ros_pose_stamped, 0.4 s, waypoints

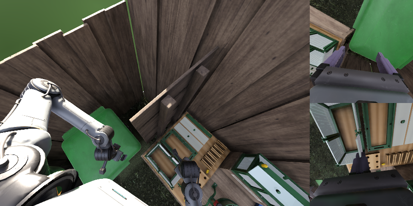R 228 -136 211, 0 0 -100, 95 -31 0, 3. L 110 230 235, 0 0 -100, 0 100 0, 94. Base. Camera 211 28 1019, 35 19 -92, 48 -88 0
right_pose: {position: {x: 0.2284, y: -0.1363, z: 0.2111}, orientation: {x: 0.808, y: 0.589, z: -0.002, w: 0.002}}
right_gripper: {position: 0.0028}
left_pose: {position: {x: 0.1104, y: 0.2299, z: 0.2345}, orientation: {x: 0.000, y: 1.000, z: 0.000, w: 0.000}}
left_gripper: {position: 0.0940}
base: {forward: 0.0000, left: 0.0000, turn_left: 0.000}

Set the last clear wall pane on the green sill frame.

right_pose: {position: {x: 0.2282, y: -0.1363, z: 0.1512}, orientation: {x: 0.808, y: 0.589, z: -0.001, w: 0.002}}
right_gripper: {position: 0.0000}
left_pose: {position: {x: 0.1101, y: 0.2301, z: 0.2348}, orientation: {x: 0.000, y: 1.000, z: 0.000, w: 0.000}}
base: {forward: -0.0001, left: 0.0000, turn_left: 0.000}
